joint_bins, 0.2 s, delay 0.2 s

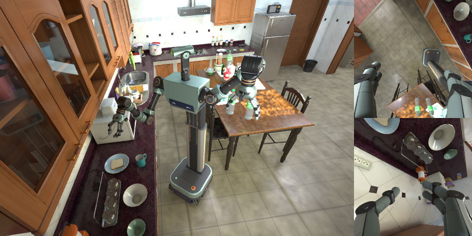R joints 35 4 119 6 -109 -88, 610 -244 469, 69 3 -72, -4 100 1, 47, tips 0 -36 146, 12 27 147, -12 27 147. L joints 15 138 83 137 -111 85, 324 499 748, 0 0 -100, 0 -100 0, 126, tips 0 75 145, 12 -74 147, -12 -74 147. Torso joints 886. Camera 1044 650 1256, -63 -48 -61, -57 82 -6

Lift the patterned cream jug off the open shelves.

140 144 140 143 126 138 62 128 130 128 128 126 128 128 126 128 128 128 128 128 128 128 255 128 128 128 128 128 128 128 128 128 128
